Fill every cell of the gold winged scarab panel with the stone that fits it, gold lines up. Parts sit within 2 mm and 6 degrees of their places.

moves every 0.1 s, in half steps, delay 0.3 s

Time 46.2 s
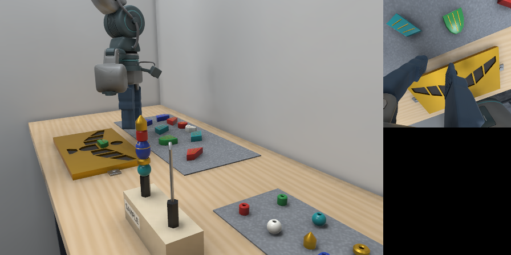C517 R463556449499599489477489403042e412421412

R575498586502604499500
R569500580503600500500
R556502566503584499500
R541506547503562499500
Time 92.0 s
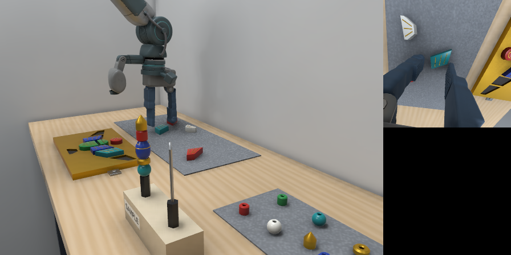C517 R473561471494600497413493452049e420438423

R498506499
hold
hold
hold
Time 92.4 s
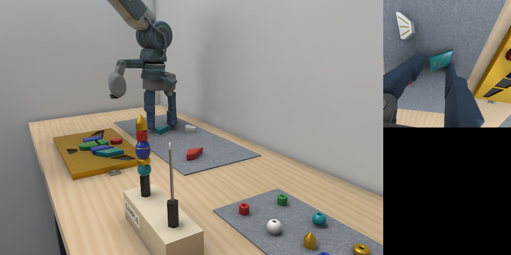C517 R473564471494600497413493452049e421439424

R498498499500500500486
hold
hold
hold
R499496497500500500494
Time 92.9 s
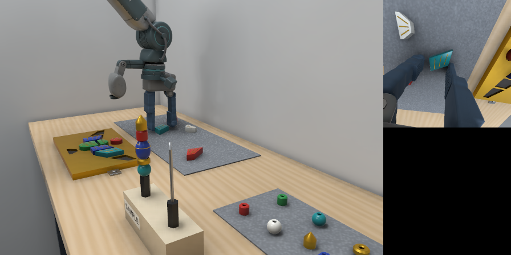C517 R473564471494600497413493452038e421440424

hold
hold
hold
R498492499
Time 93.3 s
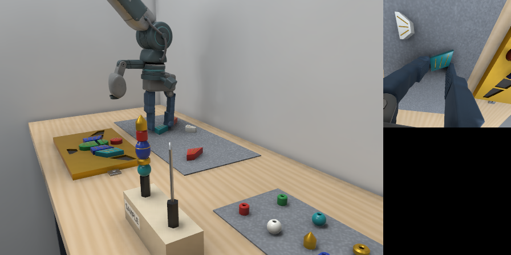C517 R473564471494600496413493452038e421440424

R496484500
R487472495500506500500
R473466490500512500500
R449464480500520500500
R425468472500530500500
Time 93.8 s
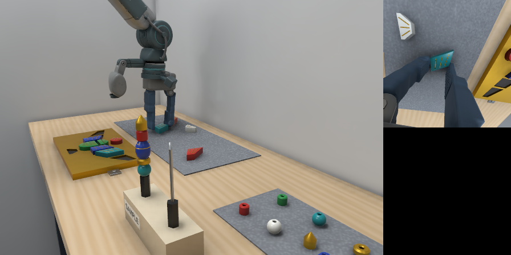C517 R472562471494600497413493452038e420438424

R400476464500540500500
R385486459500544500500
R381494457499546502500
R388498458500544502500
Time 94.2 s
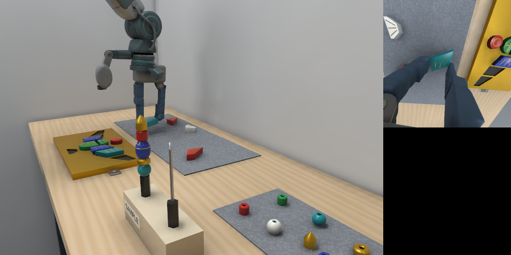C517 R464557468494600498407494464038e415430421

R410502466500536502500
R433508475500526502500
R462514484500516502500
R482520493
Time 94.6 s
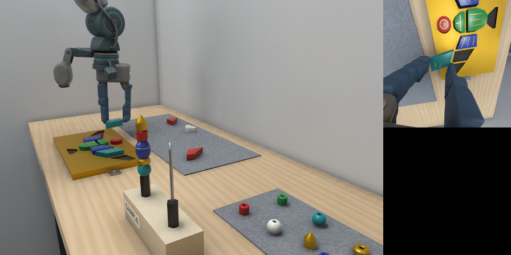C517 R441556460494600500400494495038e403418416

R496520496500502500500
R498516498
R500506498
hold
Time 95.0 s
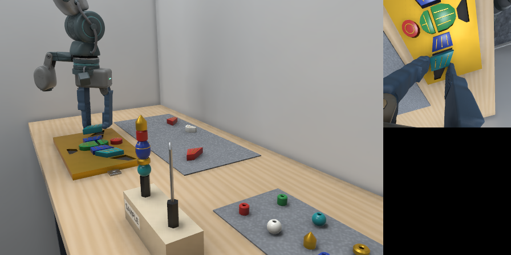C517 R432559457493600501401493508038e401417416

R500498498
hold
hold
hold
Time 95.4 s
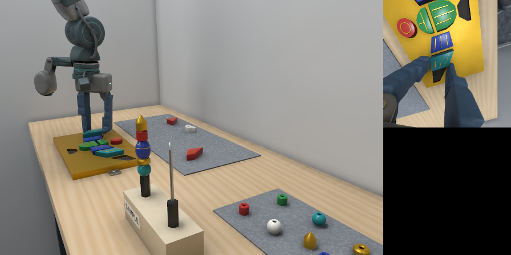C517 R432561456494600501401494508038e401417417

hold
R500500500
R500502500
R500504500
R498504498
R498504498
R498502498
R500502498
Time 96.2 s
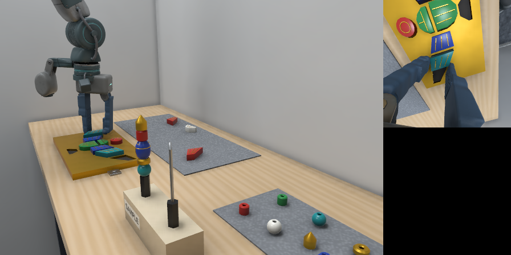C517 R432562457494600501401494508038e402418418

R500502498
hold
hold
hold
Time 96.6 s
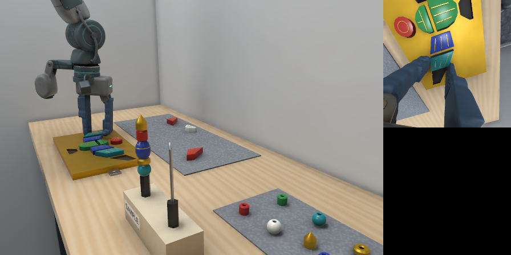C517 R432563457494600501401494508038e402418418

R498498500502500500510
R498498500502500500506
hold
hold
hold
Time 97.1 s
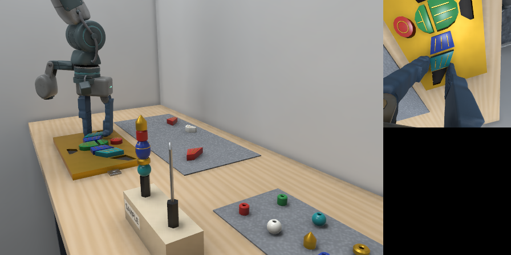C517 R432563457494600501401494508038e402419418

hold
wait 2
R498490498
R496484498
R496474498
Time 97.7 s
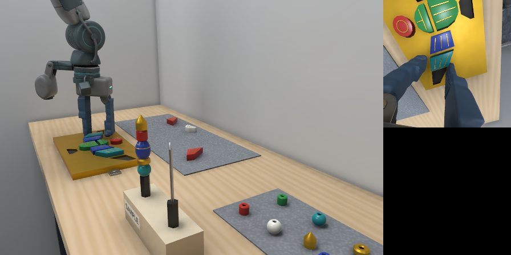C517 R432563457494600502401494508044e402419418

R498470498
R506470505500504500500
R519474514500508500500
R539484528498514502500
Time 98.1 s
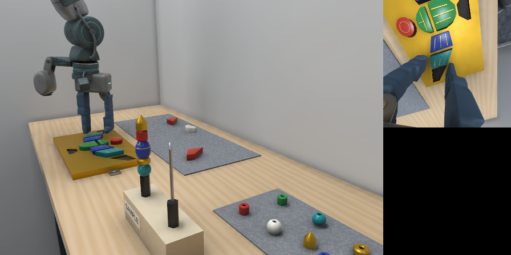C517 R431560457494600502401494508044e401417417

R557494542500518502500
R577498558500524502500
R589498568500526502500
R596498573500528502500
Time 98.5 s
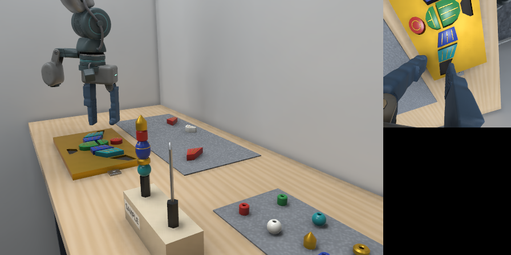C517 R439556462493600502402493517044e403418417

R597500573502528501500
R597498574503530501500
R596498573503530501500
R594498570503528501500
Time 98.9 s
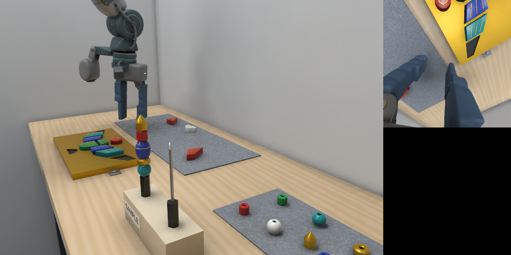C517 R455556475491600503406491533044e410426421

R585500567503526501500
R567502554503522501500
R549506540502516499500
R529512521502510499500
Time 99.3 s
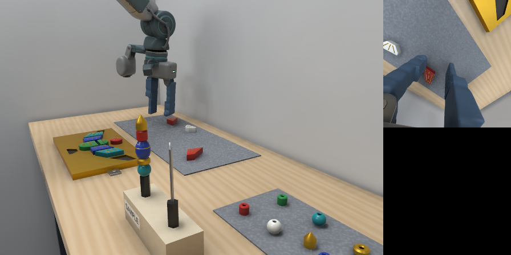C517 R474556489490599505415489551044e420442428

R514518509
R504518502
R499514498
R497506500
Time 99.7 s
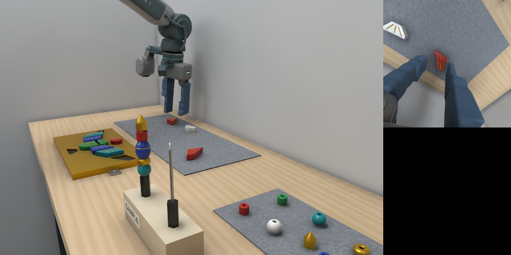C517 R484559496490599507420488559044e426457432

hold
hold
hold
hold
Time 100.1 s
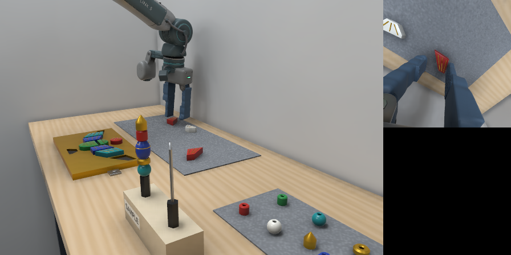C517 R484561496491599507420488559044e427458432

hold
R498496497
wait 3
R496500498502502499493
R496504498
R496508498
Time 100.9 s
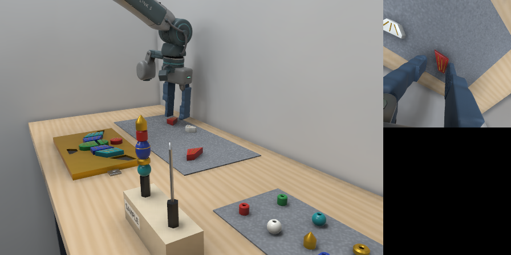C517 R484561496491599507420488559044e426457432

R499512498
R499510498
R499506498
hold
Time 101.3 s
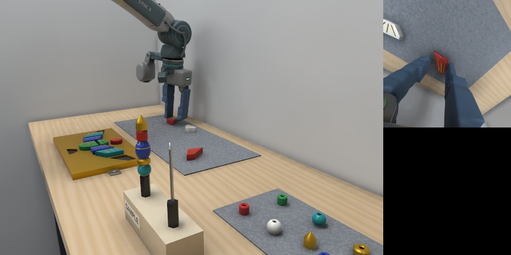C517 R484562496491599508421488560037e426457432

hold
hold
R497496500500500500486
hold
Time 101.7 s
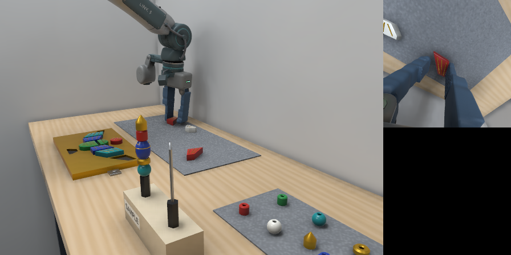C517 R484564496491599508421488560037e427458432

hold
hold
R499498498500500500494
hold
hold
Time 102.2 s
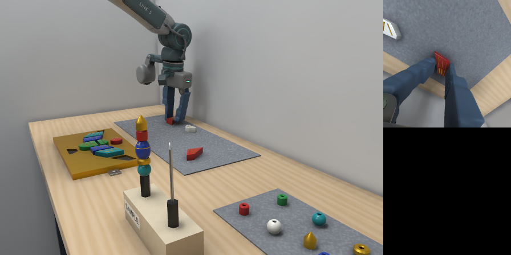C517 R484564497491599508421488560026e427458433

R498490497
R496482495
R496472488500506500500
R493466475500516500500
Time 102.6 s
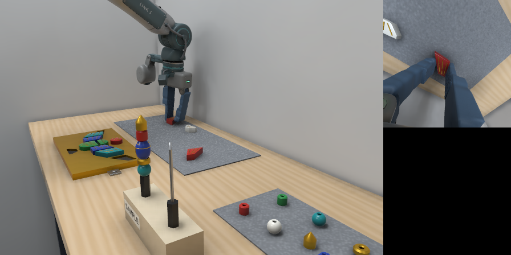C517 R484564497491599508421488560026e427458432

R488464449500532500500
R482466423500546500500
R477476398500560500500
R474486384500568500500
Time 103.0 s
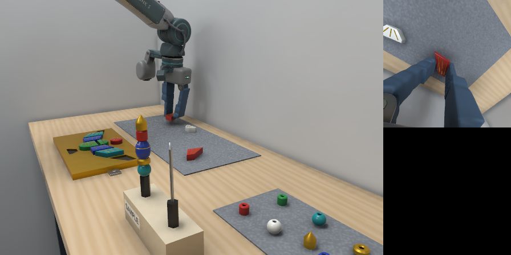C517 R483560494491599508424488564026e426454431

R470494375500570500500
R470496372497570501500
R472498370497572501500
R471498372498572501500
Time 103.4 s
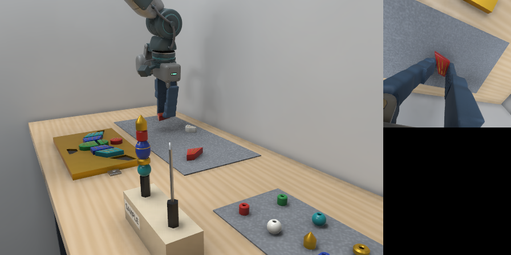C517 R479555473496599512459487590026e421432416

R471498372498572500500
R469496373498572500500
R472496379498570500500
R474498387498566501500
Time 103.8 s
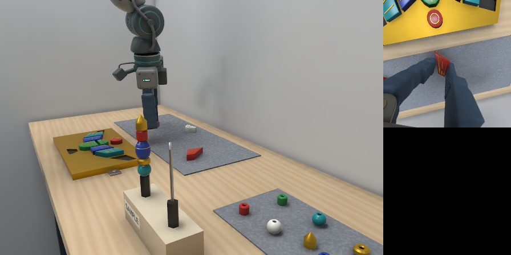C517 R473555447502599513508487599026e417420403

R479502409498554501500
R483506434497540499500
R491514462497524499500
R494520482497512500500
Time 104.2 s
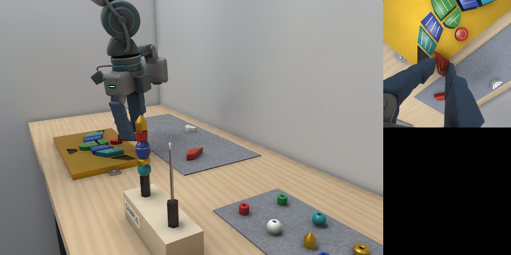C517 R468555423507599511553487584026e413413392

R498520494
R496516498
hold
R497500500
